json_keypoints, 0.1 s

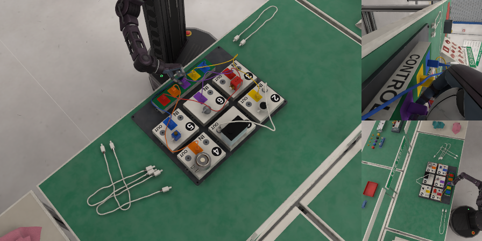R 269 -496 56, 72 -22 -66, 34 94 6, 4, tips 12 28 104, 13 52 105, 6 38 52, -8 36 47, -18 35 43. Base. Camera 739 -1257 1486, -24 37 -90, 89 46 -5
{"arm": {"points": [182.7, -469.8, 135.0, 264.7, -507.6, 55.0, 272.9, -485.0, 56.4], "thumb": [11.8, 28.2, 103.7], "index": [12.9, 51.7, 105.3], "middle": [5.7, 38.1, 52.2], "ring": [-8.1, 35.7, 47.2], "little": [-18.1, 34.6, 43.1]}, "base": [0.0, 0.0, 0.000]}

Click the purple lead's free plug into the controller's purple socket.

{"arm": {"points": [181.8, -470.2, 134.8, 263.9, -508.2, 54.9, 272.3, -484.8, 56.4], "thumb": [11.7, 26.2, 103.7], "index": [12.9, 53.7, 105.3], "middle": [5.7, 37.6, 52.9], "ring": [-8.3, 35.0, 46.9], "little": [-17.8, 34.7, 43.0]}, "base": [0.0, 0.2, 0.000]}
